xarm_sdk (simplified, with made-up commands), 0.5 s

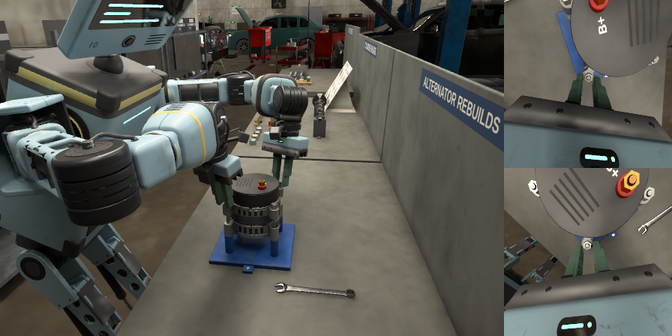R 401 -132 1000, 11 18 -98, 86 -51 0, 19. L 527 -10 1001, -10 -17 -98, -86 51 0, 19. Base. Camera 569 -885 1397, -12 92 -38, 99 12 -2
right.set_servo_cartesian([401.5, -131.8, 999.8, 179.8, -12.1, 59.1])
right.set_gripper_position(146)
left.set_servo_cartesian([527.2, -9.7, 1000.7, -179.8, -11.5, -120.6])
left.set_gripper_position(144)
base.move(0.0, 0.0, 0.0)

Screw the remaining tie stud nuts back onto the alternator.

right.set_servo_cartesian([407.6, -132.9, 1000.6, 179.9, -11.8, 99.6])
left.set_servo_cartesian([521.5, -8.2, 1000.4, -179.7, -11.9, -80.7])
